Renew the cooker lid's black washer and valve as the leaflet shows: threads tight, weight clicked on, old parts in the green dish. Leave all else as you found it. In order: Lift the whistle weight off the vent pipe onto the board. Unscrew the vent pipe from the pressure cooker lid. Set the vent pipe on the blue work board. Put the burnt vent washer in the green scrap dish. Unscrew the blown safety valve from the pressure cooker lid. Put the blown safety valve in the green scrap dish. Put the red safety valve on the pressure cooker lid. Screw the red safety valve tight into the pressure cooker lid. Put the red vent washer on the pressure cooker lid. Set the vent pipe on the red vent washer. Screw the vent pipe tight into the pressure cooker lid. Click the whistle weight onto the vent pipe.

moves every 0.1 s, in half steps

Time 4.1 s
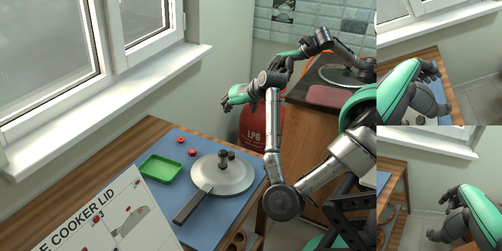C534 R578657555466591477435495576039t515509624i515584625m506544575r490540566l478539560e677661574 L542658507516591537586505450059t515490624i521416626m504415625r488415622l473413610e556673413

L516506505
hold
hold
hold
B500502500
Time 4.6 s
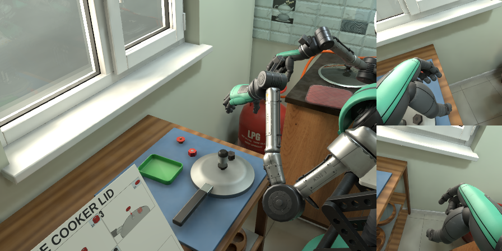C534 R578657555466591477435495576039t515509624i515584625m506544575r490540566l478539560e677661574 L543658507518591537585504448059t515490624i521416626m504415625r488415622l473413610e557674413

B499507500
B497515500
B496523500
B495531499
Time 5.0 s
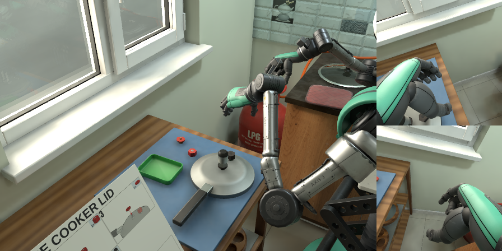C534 R574657549466591477435495576039t515509624i515584625m506544575r490540566l478539560e674661569 L540658501518591537585504448059t515490624i521416626m504415625r488415622l473413610e554674408

B494537499
B492543499
B492548499
B491552499
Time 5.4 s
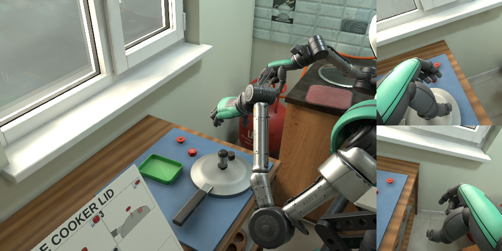C534 R565657533466591477436495576039t515509624i515584625m506544575r490540566l478539560e666661553 L530658485518591537585504448059t515490624i521416626m504415625r488415622l473413610e545674393

B491555499
B490557499
B490558499
B490558500
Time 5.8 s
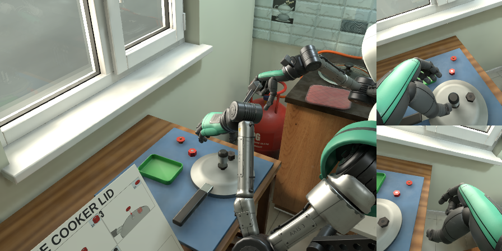C534 R553657512466591477436495576039t515509624i515584625m506544575r490540566l478539560e654661533 L518659464518591537585504447059t515490624i521416626m504415625r488415622l473413610e533674373

B490557499
B490555499
B491552499
B492547500
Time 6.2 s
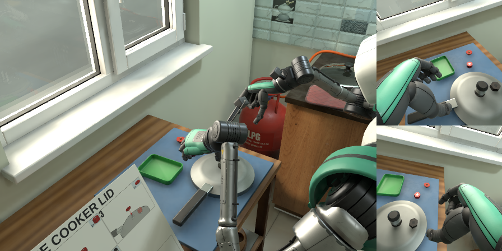C534 R542657492466591477436495577039t515509624i515584625m506544575r490540566l478539560e643661513 L507658445518591537585504447059t515490624i521416626m504415625r488415622l473413610e521674353

B493541499
B494535499
B495529500
B496521500
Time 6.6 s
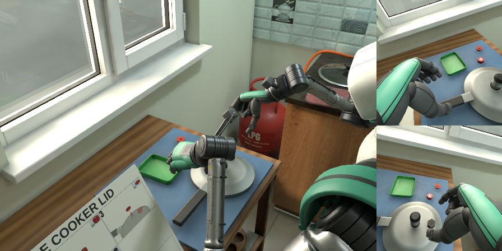C534 R535657480466591478436495577039t515509624i515584625m506544575r490540566l478539560e635661499 L500659433518591537585504447059t515490624i521416626m504415625r488415622l473413610e513674340

B498514500
hold
hold
hold
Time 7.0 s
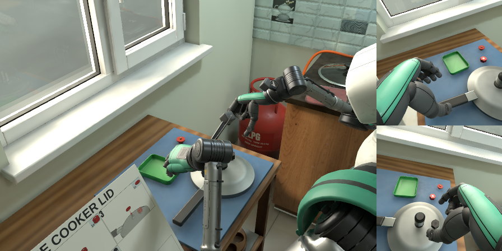C534 R533657478466591477436495577039t515509624i515584625m506544575r490540566l478539560e633661496 L498659431518591537585504447059t515490624i521416626m504415625r488415622l473413610e511674337

hold
hold
hold
hold
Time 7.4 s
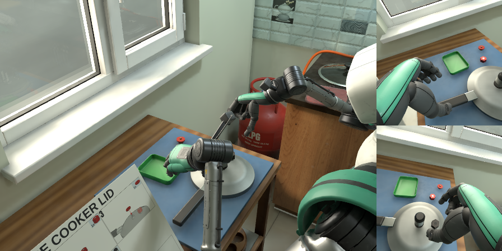C534 R533657478466591477436495577039t515509624i515584625m506544575r490540566l478539560e633661496 L498658431518591537585504447059t515490624i521416626m504415625r488415622l473413610e511674337

R501500502
hold
hold
hold
R494514497t500505500i500495500 L497528499
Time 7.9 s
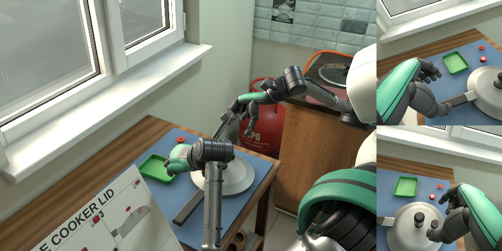C534 R534657478466591477436495577039t515509624i515584625m506544575r490540566l478539560e633661496 L498658431518591537585504447059t515490624i521416626m504415625r488415622l473413610e511674337

R485530494 L496558500
R478544494500498500500i500495500 L494586501500502500500
R476548493t500503500i500496500m500500499 L492598502
R476550490t500513499i501487499m500500497r500500498l500500498 L491604500
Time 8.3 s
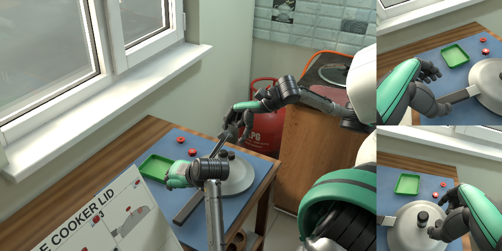C534 R530666477467591477435495576032t515514624i515578625m506544574r490540566l478539560e633664494 L497674431519591536584504446059t515490624i521416626m504415625r488415622l473413610e518678329

R478548489t500501500i500498500m500500499r500500501l501500500 L494598501
R482542492i500503500m500500501r500500501 L496578500500502500500
R485536493r500500501 L498554501
R486532492 L500538500
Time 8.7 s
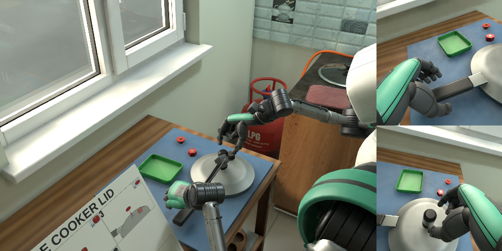C534 R526675475467591477435495576029t515516624i515577625m506544574r490540566l479539560e632668492 L496691432520591536584504445059t515490624i521416626m504415625r488415622l473413610e525681323

R488532491 L500528500
R492526493 L500516500
R494522494
R495512496
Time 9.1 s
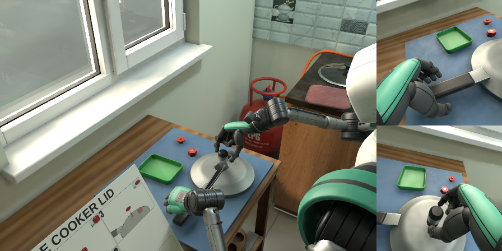C534 R524681474467591477435495576030t515516624i515578625m506544574r490540566l479539560e632670490 L496695432519591536584504445059t515490624i521416626m504415625r488415622l473413610e526681322

hold
hold
Lt500497500i500502500m500503500r500503500l500502500
Lt500491500i500508500m500508500r500508500l500507500
Lt500488500i500512500m500512500r500512500l499510500
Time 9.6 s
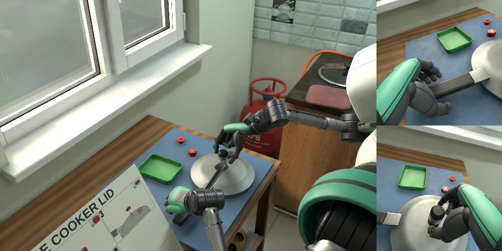C534 R523681474467591477435495576030t515516624i515578625m506544574r490540566l479539560e631670490 L496695432519591536584504445054t515487624i521418626m504419625r488418622l473416610e526681322

Lt500489500i500512500m500512500r500512500l499510499
Lt500490500i500512500m500512500r500512500l500510499
Lt500491500i500513500m500512500r500512500l500511500
Lt500490500i500506500m500505500r500505500l500511500
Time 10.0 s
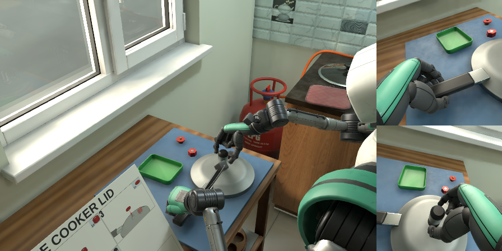C534 R523681474467591477435495576030t515516624i515578625m506544574r490540566l479539560e631670490 L496695432519591536584504445028t515476625i521432626m504432626r487432622l472430609e526681322

Lt500495498i500503498m500500499r500501500l500506500
Lt501481494i499507497m500502498r500503499
Lt503470489i499514495m500506497r500504499l501502500
Lt503468488i499516495m500507497
Lt503468488i500518495m500509497r501505498
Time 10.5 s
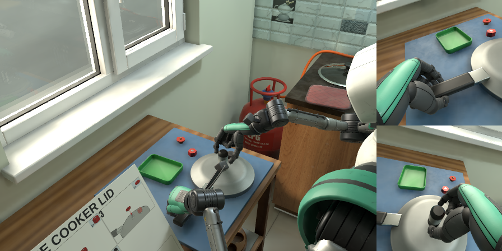C534 R523681474467591477435495576030t515516624i515578625m506544574r490540566l479539560e631670490 L496695432519591536583504445026t515475624i521434625m504433625r487434622l472434610e526681322

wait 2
Lr500504499l500503499
Rt500504500i500497500
R501500502
Rt501511499i501490499m500500498r500500498l500500498
R501500502t500504500i500497500m500499500r500500499l500499500
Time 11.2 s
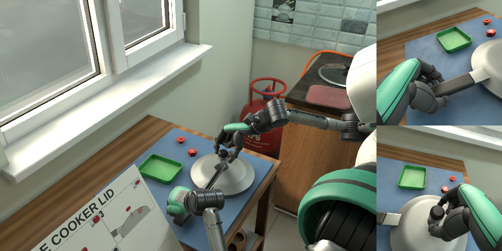C534 R523681474467591477435495576023t515520624i515574625m506544574r490540566l479539559e632670490 L496695432520591536583504445026t516475624i522434626m504434625r487434622l472434609e526681322

Rt500507500i500493500m500500501r500500501
Rt499509501i499491501m500500501r500500501l500500501
Rt499510500i500489500
Rt500505498i501494498m500500499r500500499
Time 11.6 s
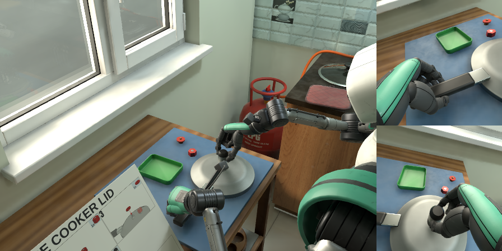C534 R523681474466591477435495576015t515526625i515569627m506543574r490540566l479539560e632670490 L496695432520591536583504445026t516475624i522434626m504434625r487434622l472434609e526681322

Rt502515494i503484494m500500497r500500497l500500498
R500502500t503522492i504478492l501500497
Rt502513496i502486496m500500497r500500497
Rt501509498i501491498m500500497r500500497l501501497
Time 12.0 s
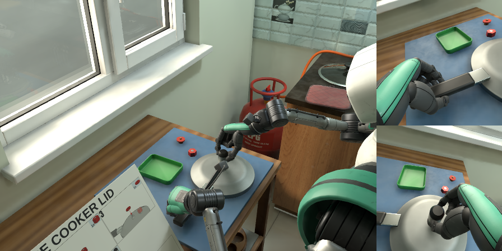C534 R523681474467591477435495576013t515527624i516568625m506543571r490540563l479539557e632670490 L496695432520591536583504445026t515475624i522434626m504434625r487434622l472434609e526681322

Rm500500497r500500497
Rm500500497r500500497l500500498
Rm500500497r500500497l500500498
R500496500
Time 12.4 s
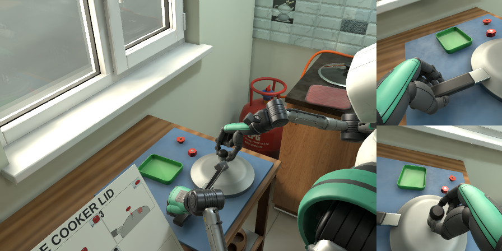C534 R523681474467591477435495576014t515527624i516569625m506543567r490540560l479540554e632670490 L496695432520591536583504445026t515475624i522434626m504434625r487434622l472434609e526681322

R500486500m500500497r500501498l500501498
R500474500
R502460499t502512497i501487496m500501497r500501498l500501498
R501454502t503515496i501485495r500501499
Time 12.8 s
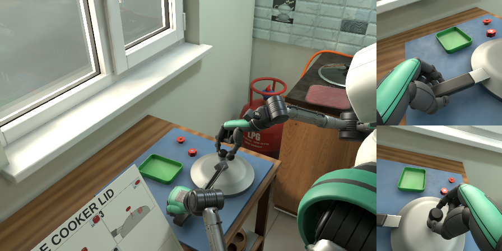C534 R523677474467591477435495576014t514527624i516568625m506544564r490541558l478541552e630670490 L496695432520591536583504445026t516475624i522434626m504434625r487434622l472434609e526681322

R496460523500504500500t504518494i502482494l500501499e484480513
R487478548499510498500t500509498i501492499m500501499r499501499e486482512
R480490575499516498500t500505499i501496500m500501500r499502499e487484509
R480496572500516500500t498491505i498509505m500499512r500499509l501497508
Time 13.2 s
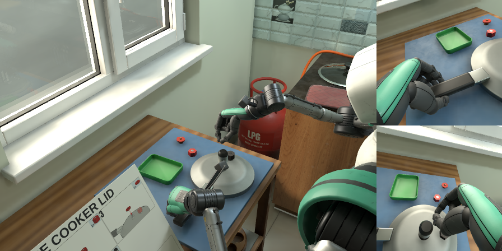C534 R521671483466591479440496580000t517541620i517553622m506545563r490542556l478542551e627666493 L496695432520591536583504445026t516475624i522434626m504434625r487434622l472434609e526681322

R490500540t498492503i498508503m500499512
R499500510t499504499i500495499m500499507r500499506l501499505
Rt499497501i499501501m500500502r500500502l500500502
R501500497500500500500t500492501i499506501m500500501r500500501l500500501 L500500500500500500500
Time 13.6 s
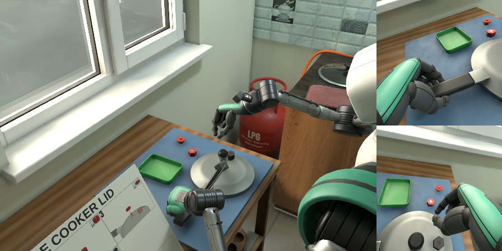C534 R519671488464591480443496582000t515539622i516555624m507543573r490541564l479539558e627665493 L496695432520591536583504445026t516475624i522434626m504434625r487434622l472434609e526681322

R505500493500498500500t500484502i499516502
R510498485500496500500t500482501i499517500r500500501
R514498481500494500500t500487500i500513500
R516500475500494500500t500492500
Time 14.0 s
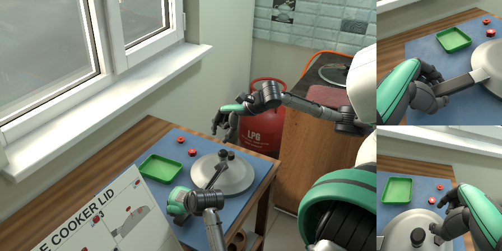C534 R521671486465591480441496581024t515520624i515574625m507544574r490540566l479539559e628666493 L496695432520591536583504445026t516475624i522434626m504434625r487434622l472434609e526681322

R516500475500494500500i500503500
R516498475500494500500
R516498475500492500500
R515502473500492500500 Lt501468488i498517494m501508498r501505498l500502500
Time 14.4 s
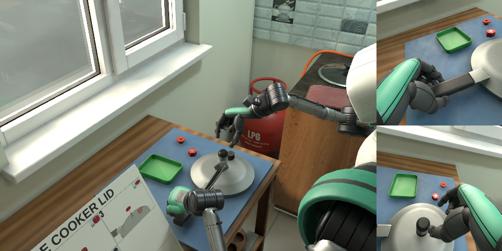C534 R525671480466591478438495578029t515516624i515577625m506544574r490540566l479539559e631666493 L496695432520591536583504445026t516475624i522434626m504434625r487434622l472434609e526681322

R512506475500494500500
R506514478498496501500
R498522483
R492530489 Li500517494r500504499
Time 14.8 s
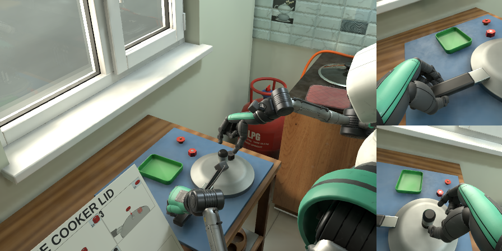C534 R526674476466591477435495576029t515516624i515577625m506544574r490540566l479539559e633668492 L496695432520591536583504445026t515475624i520434625m504434625r488434621l472434609e526681322

R488530491
R489530492
R492524493
R493518495
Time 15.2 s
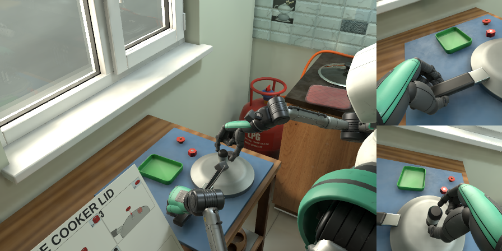C534 R524680474466591477435496576029t515516624i515577625m506544574r490540566l479539559e632670490 L496695432520591536583504445026t515475624i520434625m504434625r488434622l472434609e526681322

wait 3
R500500500
Rt500502500i500499500
Rt500503500i500498500
R500502500t501511499i501490499m500500498r500500499l500500499
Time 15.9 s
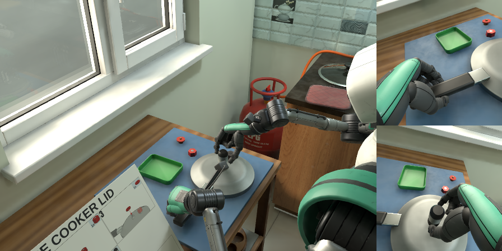C534 R523681474466591477435496576027t515518624i515576625m506544574r490540566l479539559e632671489 L496695432520591536583504445026t515475624i520434625m504434625r488434622l472434609e526681322

Rt500503500i500497500m499500500r499500500l500501500
Rt500506500i500494500r500500501
Rt499508500i499502500m500500501r500500501l500500501
Rt500510500
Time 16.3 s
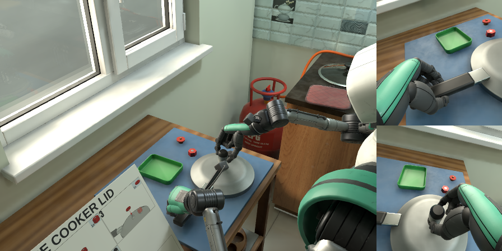C534 R523682474466591477435496576017t515526624i515571625m506543574r490540566l479539559e632671489 L496695432520591536583504445026t515475624i520434625m504434625r488434622l472434609e526681322

Rt500503499i500493499r500500499
Rt501512496i502482496m500500497r500500497l501500497
Rt502521492i504473492
Rt503523491i504474491m500500497r500500497
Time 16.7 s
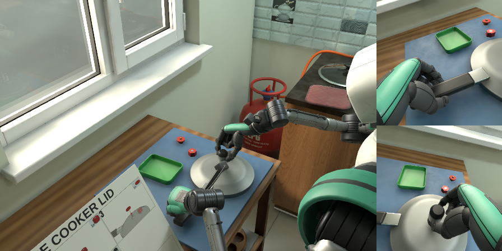C534 R523682474466591477435496576012t515529624i515569625m506543571r490540564l479539557e632671489 L496695432520591536583504445026t515475624i520434625m504434625r487434622l472434609e526681322

Rt503526491i504473491m500500497r500500497l501500497
Ri504472490m500500497r500500497
Rm500500497r500500497
Rt503526490m500500497r500500497l500500498
hold
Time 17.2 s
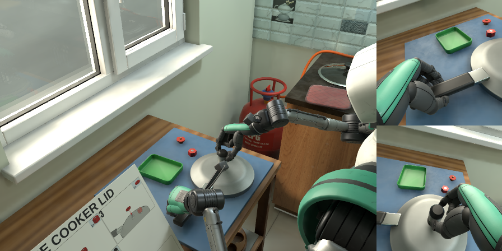C534 R523682474466591477435496576012t515529624i515569625m506544567r490540559l479539554e632671489 L496695432520591536583504445026t515475624i520434625m504434625r487434622l472434609e526681322

R500494500m500500497r500501497l500501498
R500486500
R500478500
R500470500m500501498r499501499l500501499
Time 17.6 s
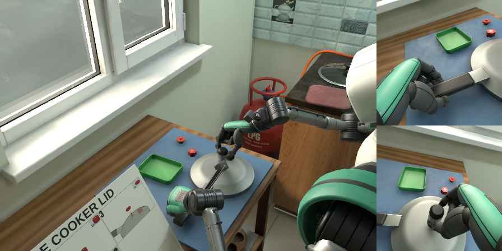C534 R523679474466591477435496576012t515529624i515568625m506544564r490541557l479540552e631670490 L496695432520591536583504445026t515475624i520434625m504434625r487434622l472434609e526681322

R500470500
R500470500e488486511
R495472516502504499500m500501499r500501499l500501499e488484511
R490478540501508497500
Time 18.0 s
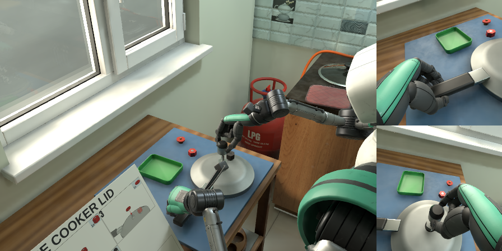C534 R523673476466591478437495577013t515529624i515568625m506545563r490542556l478542551e629668492 L496695432520591536583504445026t515475624i520434625m504434625r487434622l472434609e526682322

R482484567499514498500
R477494588500518500500
R475502596500520500500
R476508598500520500500
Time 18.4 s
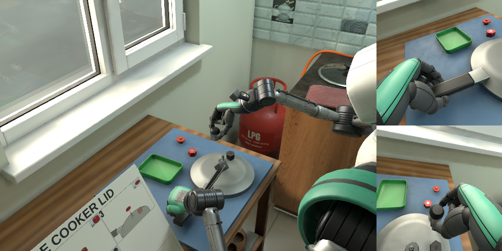C534 R518672494464592481447497585013t515529624i515568625m506545562r490542556l478542551e626666493 L496695432520591536583504445026t515475624i520434625m504434625r487434622l472434609e526681322

R478520585503520501500
R482536567503516501500
R487550546501514502500
R491558530500512500500e505512493
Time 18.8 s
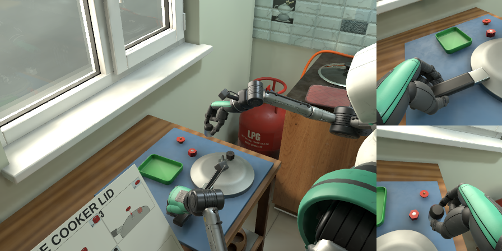C534 R514680507462591486457496590013t515529624i515568625m506545562r490542556l478542551e624666492 L496695432520591536583504445026t515475624i520434625m504434625r487434622l472434609e526681322

R494562519500510500500
R495562516501508502500
R497556511501506502500
R498544508501504502500
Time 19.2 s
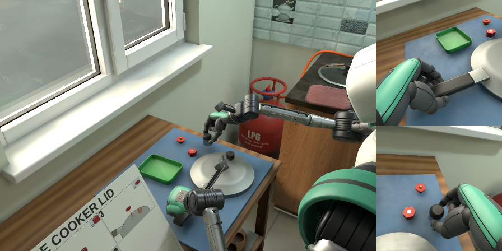C534 R513693511461591488461496592013t515529624i515568625m506545562r490542556l478542551e625669490 L496695432520591536583504445026t515475624i520434625m504434625r487434622l472434609e526681322

R498526505
R499510503500502500500
hold
hold
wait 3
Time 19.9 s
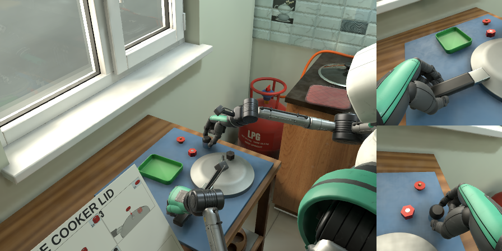C534 R513695511461591488462496592013t515529624i515568625m506545562r490542556l478542551e625670489 L496695432520591536583504445026t515475624i520434625m504434625r487434622l472434609e526681322

R500500500
R500504500
R500506500
R502508499
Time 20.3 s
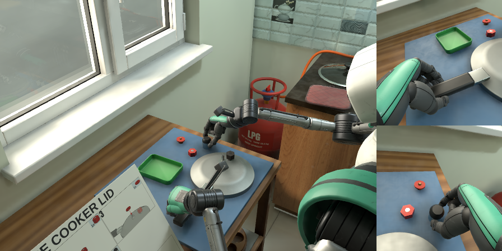C534 R513696511461591488462496592013t515529624i515568625m506545562r490542556l478542551e625671489 L496695432520591536583504445026t515475624i520434625m504434625r487434622l472434609e526681322

R502508499
R500508500
R500506500
R500498500 L500500500500500500500
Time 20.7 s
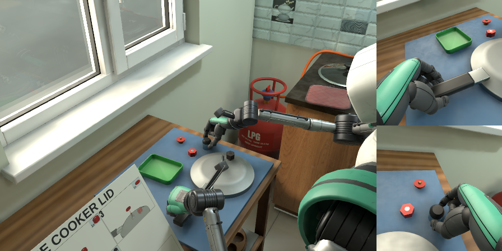C534 R513697511461591488462495592013t515529624i515569625m506545562r490542556l478542551e626671488 L496695432520591536583504445026t515475624i520434625m504434625r487434622l472434609e526681322

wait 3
Lm500509497l501503500
hold
R500500500t502523492i504474491r500501500
Rt501511497i502488497
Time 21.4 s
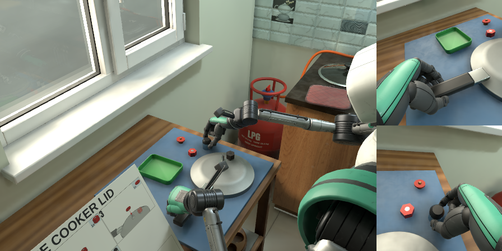C534 R513697511461591488462496592013t515529624i515568625m506545562r490543556l478542551e625671488 L496695432520591536583504445026t515475624i520434625m504434625r487434622l472435610e526681322

Rt500499500i500501500r500499500
Ri500501500r500499500
Rt500499500i500502500
Rt500499500i500502500
Rt500497500i500503500
Rt500492500i500505500m500499505r500500503l500498504
Rt500493500i500503500m500498507r500499503l500499503 Lt501469489i500516495m501509496l500503499
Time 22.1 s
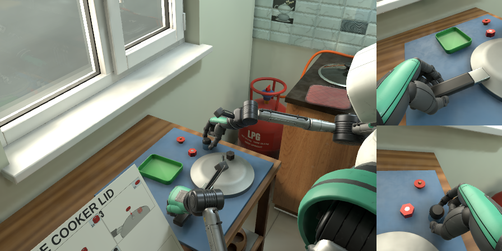C534 R513697511461591488462496592021t515524624i514574625m506545563r490542557l478541551e625671488 L496695432520591536583504444026t515475624i520434625m504434625r487434622l472435610e526681322

Ri501500500m500499508r500499507l501498506
Rt500499500m500500506l500500503
R502482499m500500505l500500503
R502458499t500498500i500502500r500500502l500500502
